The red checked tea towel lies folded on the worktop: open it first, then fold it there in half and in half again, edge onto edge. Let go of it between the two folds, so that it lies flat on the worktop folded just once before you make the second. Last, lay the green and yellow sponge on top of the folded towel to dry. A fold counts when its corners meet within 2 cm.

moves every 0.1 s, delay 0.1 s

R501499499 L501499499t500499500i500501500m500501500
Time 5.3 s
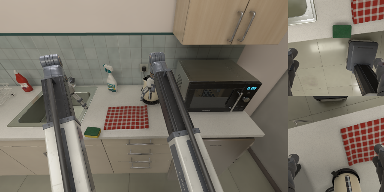C539 R515625394500600500401500515126t500425646i512574647m488574647e521572371 L405622376500600500599500484126t500575645i512426647m488426647e415570355

L502506500t500495500i500505500m500505500
L504518501i500505500m500505500
L506530502500499500500t500495500i500505500m500505500
L507540503500498500500t500497501i500502501m500502501
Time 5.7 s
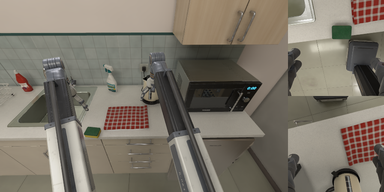C539 R515625394500600500401500515126t500425646i512574647m488574647e521572372 L406627377500600500599500484122t500570646i512431647m488431647e416573355

L508546503t500487503i500510502m500510502
L509547504501499500500t500498501i500503501m500503501
L510547504501498500500t500491502i500508501m500508501
L509547504t500502499i500499499m500499499
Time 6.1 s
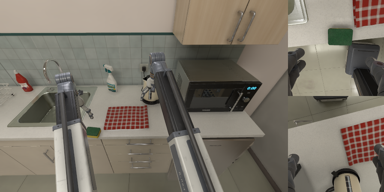C539 R515625394500600500401500515126t500425646i512574647m488574647e521572372 L409647379500600500599500486109t500563648i512437648m488437648e419589356

L508543503500499500500t500505497i500495498m500495498
L507536503500499500500t500507497
L506528502i500496499m500496499
L504520501501499501500t500502500
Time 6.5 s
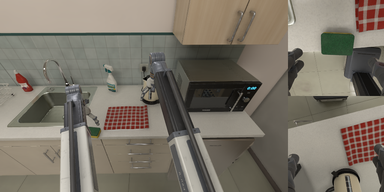C539 R515625394500600500401500515126t500425646i512574647m488574647e521572372 L412664380500600500599499488116t500567645i512434647m488434647e421604357

L503512500
hold
hold
L500498499
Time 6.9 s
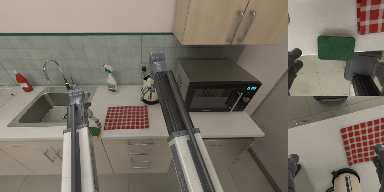C539 R515625394500600500401500515126t500425646i512574647m488574647e521572372 L413669381500600500599500489118t500568646i512433647m488433647e423610357

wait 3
L501497498
hold
hold
L500499499
L500506499
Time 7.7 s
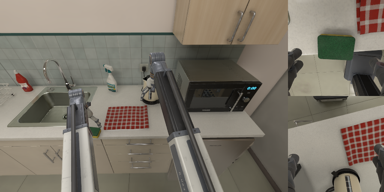C539 R515625394500600500401500515126t500425646i512574647m488574647e521572372 L413669381500600500599500489118t500568646i512433647m488433647e423609357

L500514499
L501522500
L501525500
L501524500500500499500
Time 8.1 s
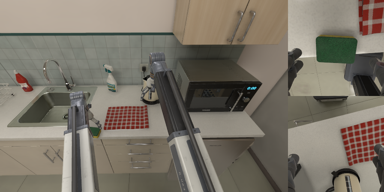C539 R515625394500600500401500515126t500425646i512574647m488574647e521572372 L413675381500600500599500489118t500568646i512433647m488433647e423614357

L500521500
L500516500
L501510499
L501504499
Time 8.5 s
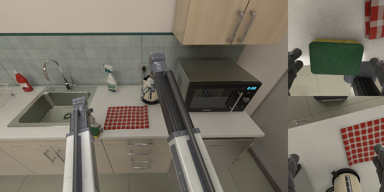C539 R515625394500600500401500515126t500425646i512574647m488574647e521572372 L413684381501600500599499489118t500568646i512433647m488433647e422622358

hold
hold
Lt500495500i500504500m500504500
Lt500487500i500512500m500512500
Li500512500m500512500
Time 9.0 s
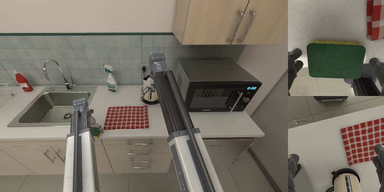C539 R515625394500600500401500515126t500425646i512574647m488574647e521572372 L413686381501600500599499489116t500567646i512434647m488434647e422623358

Lt500492500i500512500m500512500
Lt500495500i500512500m500512500
Lt500496500i500505500m500505500
Lt500494500i500505500m500505500
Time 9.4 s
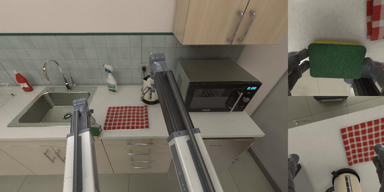C539 R515625394500600500401500515126t500425646i512574647m488574647e521572372 L413686381501600500599499489090t500555646i512449647m488449647e422623358

Lt500492500i500504500m500505500
Lt500501500i500503500m500503500
Lt500497500i500507500m500507500
Lt500495500i500508500m500508500
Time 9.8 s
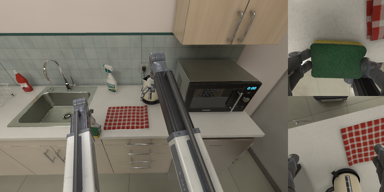C539 R515625394500600500401500515126t500425646i512574647m488574647e521572372 L413686381501600500599499489083t500552646i512452647m488452646e422623358

Lt500493500i500508500m500508500
L500498499t500493500i500507500m500507500
L498492500500499500500t500493500i500507500m500507500
L495485501t500493500
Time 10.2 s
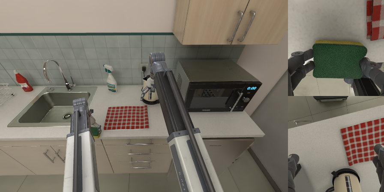C539 R515625394500600500401500515126t500425646i512574647m488574647e521572372 L413685381501600500599499489076t500550646i512457647m488457647e422623358

L493481501i500506500m500506500
L493480501500499500500
L494482501t500496500i500504500m500504500
L496486501t500497500
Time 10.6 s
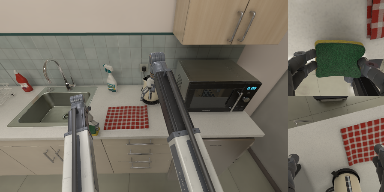C539 R515625394500600500401500515126t500425646i512574647m488574647e521572372 L410679382501600500600499490070t500548646i512460647m488460647e420617359

L498493500t500498500i500502500m500502500
hold
hold
Lt500498500
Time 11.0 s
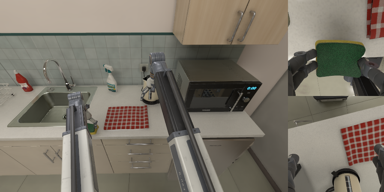C539 R515625394500600500401500515126t500425646i512574647m488574647e521572372 L409676382501600500600499491071t500548645i512460647m488460647e419615359

L499498499
L490498499500499501500t500498500i500501500m500501500
L479498500500498501500
L468499501500497500500
L461499501500497500500t500498500
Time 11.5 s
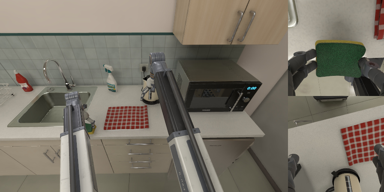C539 R515625394500600500401500515126t500425646i512574647m488574647e521572372 L403676383500600500600500493072t500549645i512459647m488459647e416615360

L458498501500497500500
L457498501500497501500
L458500501500497501500
L459503501
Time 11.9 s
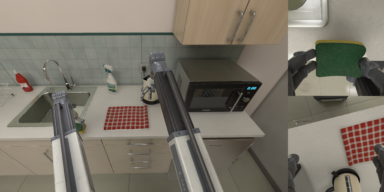C539 R515625394500600500401500515126t500425646i512574647m488574647e521572372 L385676383500600499600500497073t500549645i512459647m488459647e401615362

L461507501501498501500
L465512500501497501500
L473515499
L481516499500499500500
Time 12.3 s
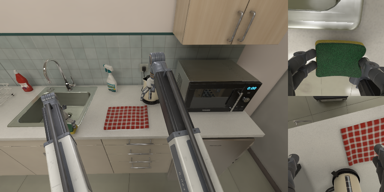C539 R515625394500600500401500515126t500425646i512574647m488574647e521572372 L369680384500600500600500501073t500549645i512459647m488459647e386618363

L488512499
L492508499
L497503499t500501501i500496500m500496500
Lt500508501i500486500m500486500
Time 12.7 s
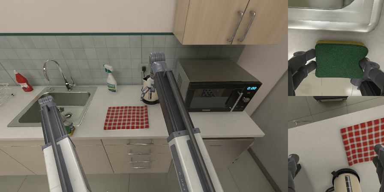C539 R515625394500600500401500515126t500425646i512574647m488574647e521572372 L364685384500600500600500501074t500550645i512459647m488459647e380622364

Lt500512501i500480500m500480500
Lt500511499i500482499m500482499
Lt500507499i500490499m500490499
Lt500503499
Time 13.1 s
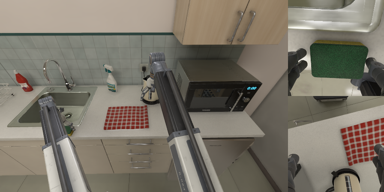C539 R515625394500600500401500515126t500425646i512574647m488574647e521572372 L364686384500600500600500501107t500563646i512439647m488439647e380623364

Lt500501500
L500498499
hold
hold
Lt500499500
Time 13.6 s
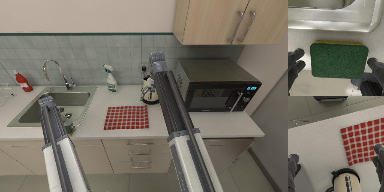C539 R515625394500600500401500515126t500425646i512574647m488574647e521572372 L364686384500600500600500501110t500564645i512438647m488437647e380623364

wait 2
R489506498501499500500t500508500i500492500m500492500 L501485499
R477514498502498500500t500512500i500488500m500488500 L502472499500499500500t500496500i500504500m500504500
R465522498503497501500t500511500i500489500m500489500 L508462502500499498500t500488500i500512500m500512500
R459527498504497501500t500509499i500490499m500490499 L517462505500499495500i500512500m500512500
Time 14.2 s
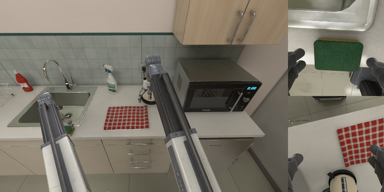C539 R509629394500600502401500514112t500434646i512564647m488564647e517575371 L364679384500600500600500502105t500562645i512440647m488439647e380618364

R455528498505497501500t500507500i500489500m500489500 L531473510500499490500t500491500i500512500m500512500
R455529498505496501500t500506500i500489500m500489500 L543487514500499486500t500495500i500512500m500512500
R455529499504496501500t500506500i500488500m500488500 L548496516499499485500t500496500i500512500m500512500
R455529499504496501500t500507500i500489500m500489500 L548498516499498485500t500494500i500511500m500512500
